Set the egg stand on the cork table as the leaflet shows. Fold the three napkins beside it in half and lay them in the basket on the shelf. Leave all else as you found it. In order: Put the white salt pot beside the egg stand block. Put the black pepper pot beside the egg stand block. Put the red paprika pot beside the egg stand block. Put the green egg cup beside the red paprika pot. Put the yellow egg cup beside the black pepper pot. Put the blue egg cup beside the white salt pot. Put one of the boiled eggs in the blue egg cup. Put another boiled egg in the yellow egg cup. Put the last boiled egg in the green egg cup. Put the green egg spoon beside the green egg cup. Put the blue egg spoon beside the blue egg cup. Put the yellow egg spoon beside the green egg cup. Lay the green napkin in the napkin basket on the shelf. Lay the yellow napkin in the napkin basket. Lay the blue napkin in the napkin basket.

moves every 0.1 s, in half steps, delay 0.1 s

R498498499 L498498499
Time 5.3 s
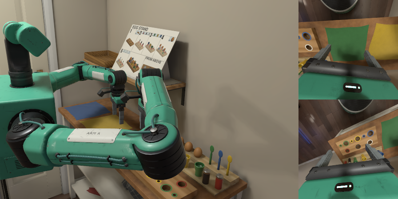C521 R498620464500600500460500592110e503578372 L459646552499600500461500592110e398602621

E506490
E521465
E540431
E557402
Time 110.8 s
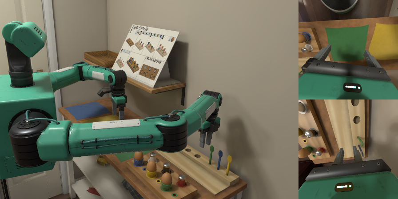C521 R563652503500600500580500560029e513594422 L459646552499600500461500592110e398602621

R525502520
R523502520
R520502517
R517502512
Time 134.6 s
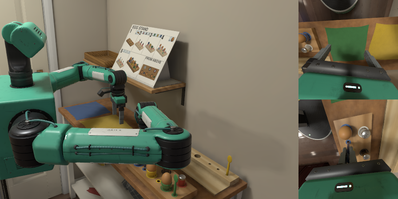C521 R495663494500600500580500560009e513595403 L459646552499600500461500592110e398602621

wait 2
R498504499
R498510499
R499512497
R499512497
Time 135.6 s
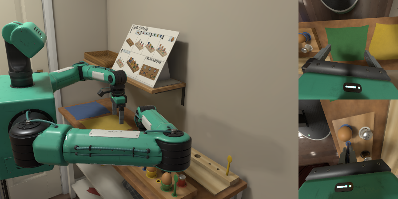C521 R495667494500600500580500560009e514597403 L459646552499600500461500592110e398602621

R499510497
R499512497
R500512500501502498500
R500510500
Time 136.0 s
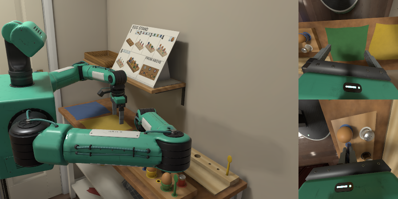C521 R495670494500600500580500560009e514598404 L459646552499600500461500592110e398602621

hold
R499500497
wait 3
R498498499500500500521
hold
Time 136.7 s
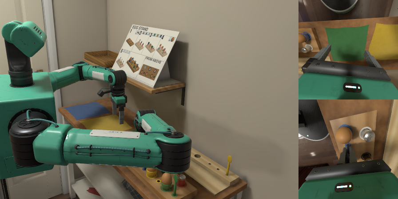C521 R495671494500600500580500560009e514599404 L459646552499600500461500592110e398602621

hold
hold
hold
hold
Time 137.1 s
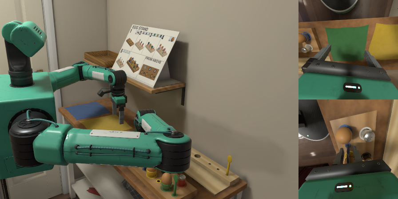C521 R495671494500600500580500560030e514599404 L459646552499600500461500592110e398602621

hold
hold
R499488497
R499474497
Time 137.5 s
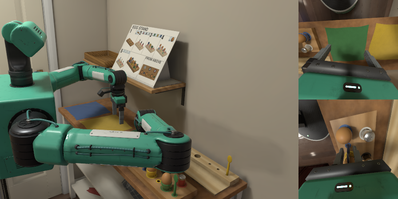C521 R495671494500600500580500560030e514599404 L459646552499600500461500592110e398602621

R499458497
R499450497
R496448499
R499446497
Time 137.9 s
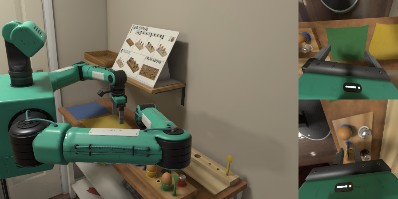C521 R495663494500600500580500560030e513595403 L459646552499600500461500592110e398602621

R501446498
R505448497
R524460497
R545474495e497486489
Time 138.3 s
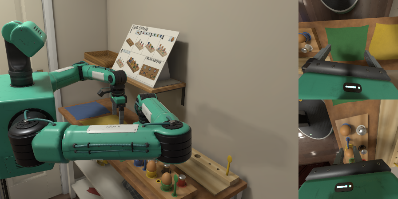C521 R496652494500600500580500560030e513589402 L459646552499600500461500592110e398602621

R567488494502498501500e497494489
R581496494
R590502493500500500500
R593502491
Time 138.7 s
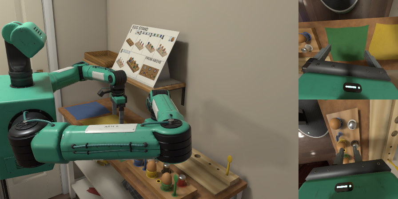C521 R510649493500600501580500560030e512588399 L459646552499600500461500592110e398602621

R595502492
R594502494
R594502494
R594500494
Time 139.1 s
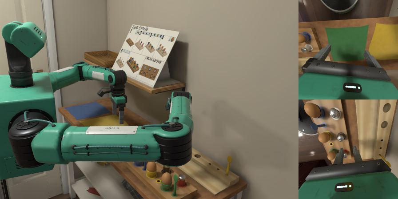C521 R532649492500600500580500560030e513590400 L459646552499600500461500592110e398602621

R595500492500500500500
R595502492
R594502494
R594502496
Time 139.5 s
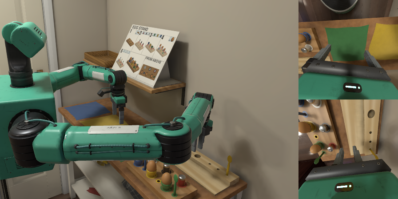C521 R553650491499600500580501560030e513592406 L459646552499600500461500592110e398602621

R590500494
R585500495
R573502495
R558504497
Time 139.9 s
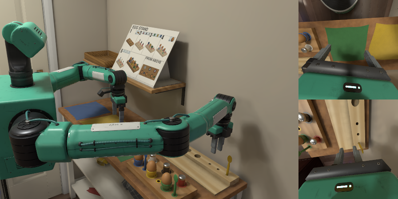C521 R574650489499600500580501560030e514594418 L459646552499600500461500592110e398602621

R546504500503500499500
R535506502
R525510506
R517512505
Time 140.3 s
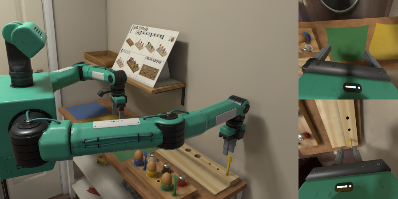C521 R585652489499600501580500560030e512596431 L459646552499600500461500592110e398602621

R506508502
hold
hold
hold
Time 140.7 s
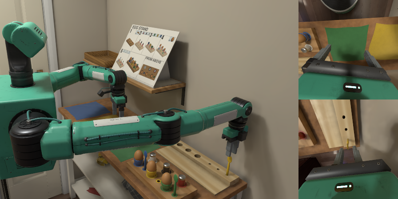C521 R588654490499600501580500560030e510597437 L459646552499600500461500592110e398602621

hold
hold
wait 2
R492496498
hold
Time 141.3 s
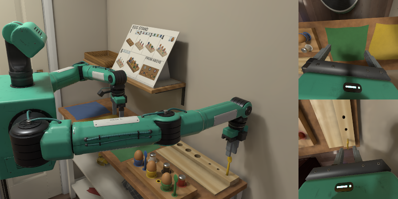C521 R588654490500600501580500560030e510597437 L459646552499600500461500592110e398602621

R493498496
hold
hold
R497508495
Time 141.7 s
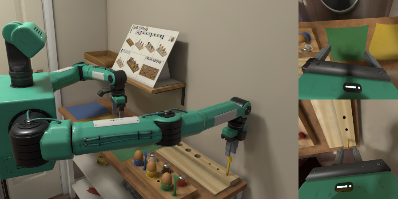C521 R588654490500600501580500560030e511597436 L459646552499600500461500592110e398602621

R497516495
R497522495
R497524495
R497528497
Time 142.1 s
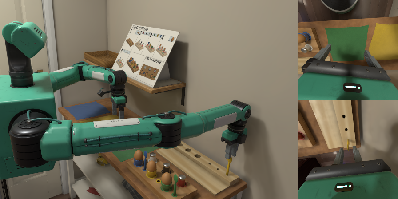C521 R588658490500600501580500560030e511599436 L459646552499600500461500592110e398602621

R495530496
R495530496
R497528497
R497530497
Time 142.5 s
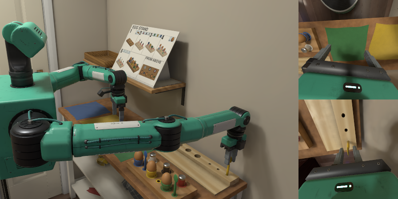C521 R588665490500600501580500560030e511602436 L459646552499600500461500592110e398602621

R495530496
R494524498
R494518498
R495510496
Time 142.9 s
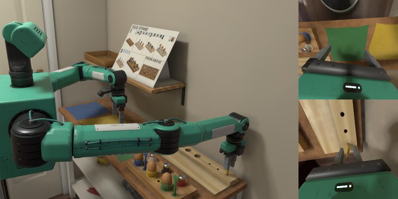C521 R588671490500600501580500560030e510606438 L459646552499600500461500592110e398602621

hold
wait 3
R494498500500500500496
R493498502500500500493
R494498500500500500493
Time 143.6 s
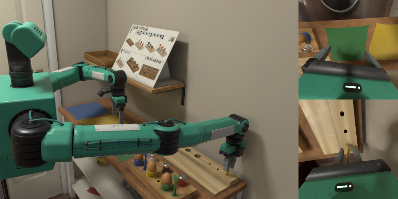C521 R588672490500600501580500560026e510607438 L459646552499600500461500592110e398602621

R495496496500500500493
R495498496500500500493
R495498496500500500494
R495498496500500500496
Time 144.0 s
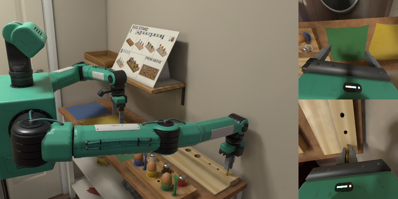C521 R588672490499600500580500560012e510607439 L459646552499600500461500592110e398602621

hold
R495498496501500498497
R495498496501500498497
R497498497500500500497
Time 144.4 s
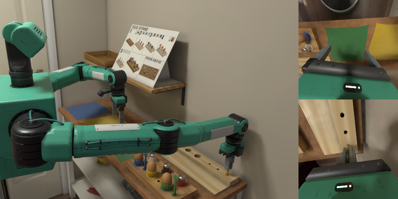C521 R588672490500600500580500560009e510607438 L459646552499600500461500592110e398602621

hold
R494498498
hold
hold
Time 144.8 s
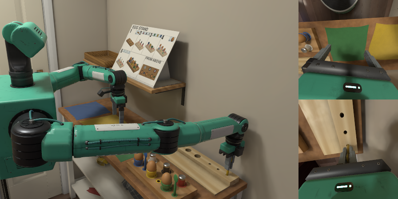C521 R588672491500600500580500560009e510607439 L459646553499600500461500592110e398602621

hold
R495486496
R495476496
R495472496
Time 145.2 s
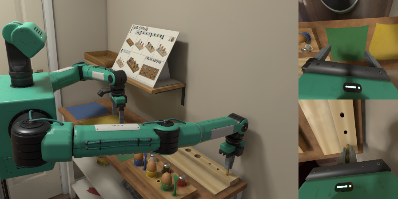C521 R588671490500600500580500560009e510606439 L459646552499600500461500592110e398602621

R494472498
R492470498
R489470495
R476470490
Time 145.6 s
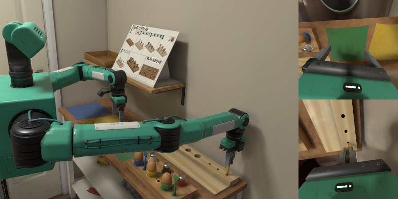C521 R587665490500600500580500560009e511603436 L459646552499600500461500592110e398602621

R462468488
R448464486
R436460484e508470427
R426464488
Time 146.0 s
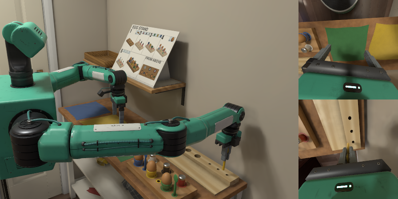C521 R580659488500600500580500560009e513598422 L459646552499600499461500592110e398602621

R419468491
R414474494
R411480495
R409482497
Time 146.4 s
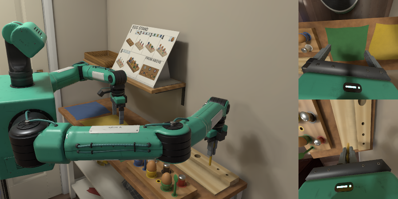C521 R563652486500600501580499560009e514593406 L459646552499600499461500592110e397602621

R409482497
R409482497
R409484495
R409486488498500499500
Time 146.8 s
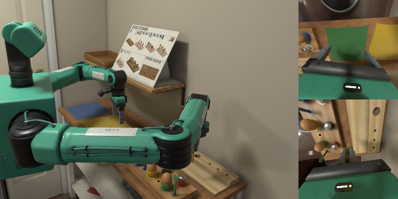C521 R544649486500600501580499560009e512590397 L459646552499600500461500592110e398602621

R410490480e493490469
R413496471e491492462
R418502462e490496459
R428506461
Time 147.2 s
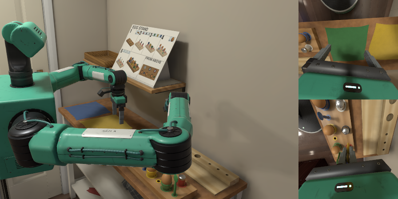C521 R524647481501600500580499560009e511588388 L459646552499600499461500592110e398602621

R441510467
R459518477
R475526486
R485532493
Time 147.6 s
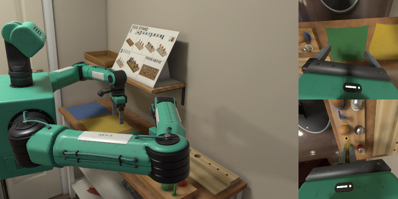C521 R512649474500600500580499560009e509589381 L459646552499600500461500592110e398602621

R493534496
R497534497
R499532497
R498528499
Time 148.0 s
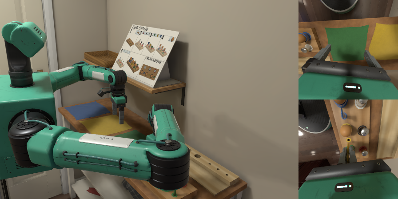C521 R510657473500600500580500560009e509593380 L459646552499600500461500592110e398602621

R498522499
R498512499
hold
hold
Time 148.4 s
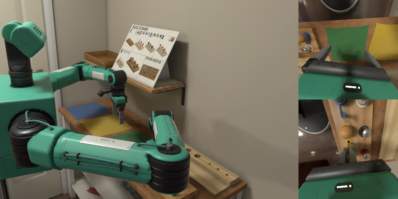C521 R510662473500600500580500560009e509595380 L459646552499600500461500592110e398602621

R498498499
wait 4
R502500501
hold
hold
hold
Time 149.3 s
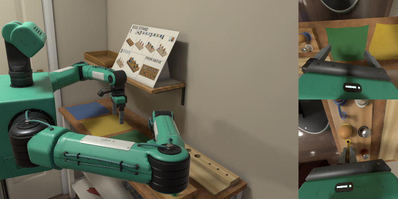C521 R510663474500600500580500560009e509596381 L459646552499600500461500592110e398602621

R497502501
R499506502
R499508502
R497508501
R498510499
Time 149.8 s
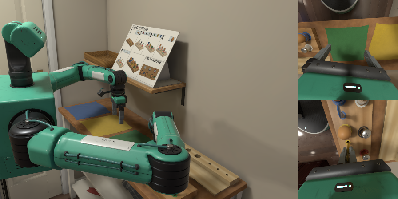C521 R510664474500600500580500560009e509596381 L459646552499600500461500592110e398602621

R498512499
R498512499
R498510499e501500509
R498510499
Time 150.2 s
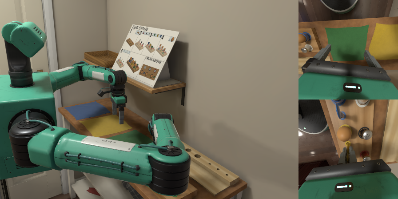C521 R510667474500600500580500560009e509598382 L459646552499600500461500592110e398602621

R498510499
R501510498
R501512498
R498510499
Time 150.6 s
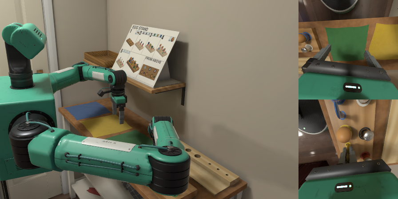C521 R510669474500600500580500560009e509598382 L459646552499600500461500592110e398603621

R498510499
R498506499
hold
hold
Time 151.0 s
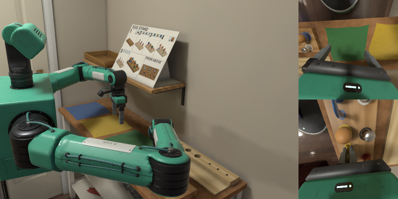C521 R510672474500600500580500560009e509599382 L459646552499600500461500592110e398603621

hold
hold
R498498499500500500521
hold
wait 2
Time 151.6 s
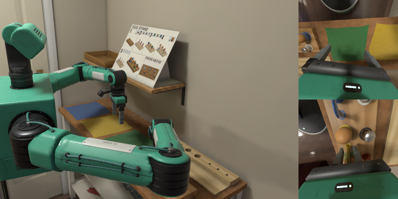C521 R510671474500600500580500560030e509599382 L459646552499600500461500592110e398603621

hold
hold
hold
hold
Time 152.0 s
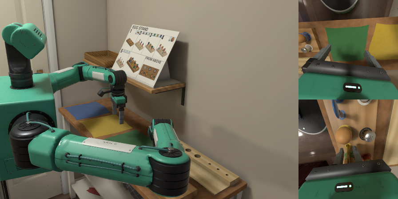C521 R510671474500600500580500560030e509599382 L459646552499600500461500592110e398603621

R498488499
R498474499
R498462499
R499452497
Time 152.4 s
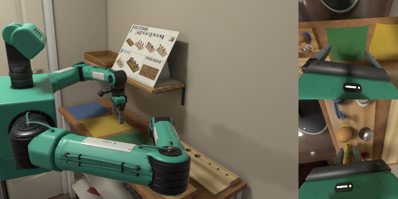C521 R510668474500600500580500560030e509598382 L459646552499600500461500592110e398603621

R498448499
R498448499
R498448499
R498448499
